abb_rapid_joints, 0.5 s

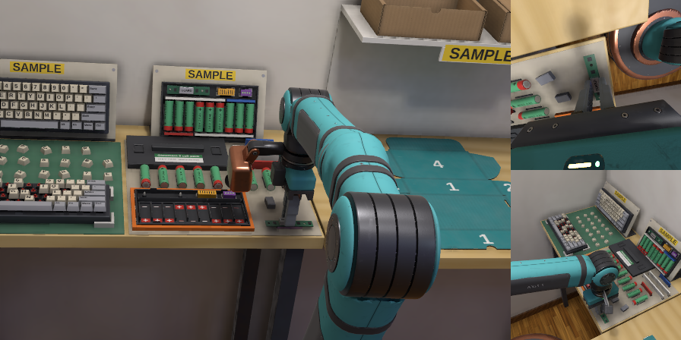R joints 25 -25 131 0 74 -94, 362 -139 25, 0 0 -100, -94 35 0, 13. Camera -721 670 917, 72 -48 -51, -49 -86 12
MoveAbsJ [24.7,-24.9,130.9,-0.1,74.0,-94.4], vmax, fine, tool0;
g_MoveTo 12.8;

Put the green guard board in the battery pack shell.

MoveAbsJ [23.3,-25.0,128.8,-0.1,76.2,-93.0], vmax, fine, tool0;
g_MoveTo 0.0;
